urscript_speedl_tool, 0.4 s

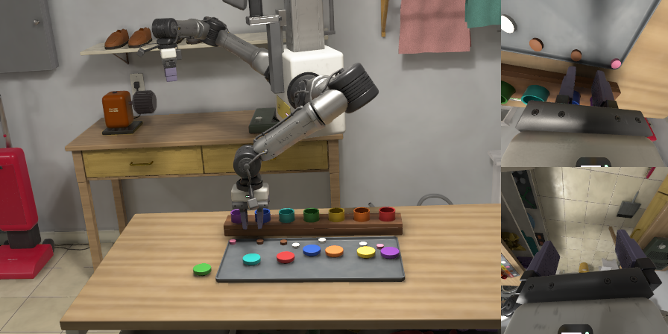R -331 432 2343, 0 100 0, -18 0 98, 94. L -51 702 1568, 0 100 0, -99 0 11, 29. Base. Camera 763, -3 33 94, 100 8 0

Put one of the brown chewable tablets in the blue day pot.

speedl(in_tool([0.000, 0.000, 0.000, 0.00, 0.00, 0.00]), a=5) # right
rq_move(0) # right
speedl(in_tool([0.059, -0.039, 0.051, 0.00, 0.00, 0.00]), a=5) # left
rq_move(175) # left
set_base([0.000, 0.000, 0.000])
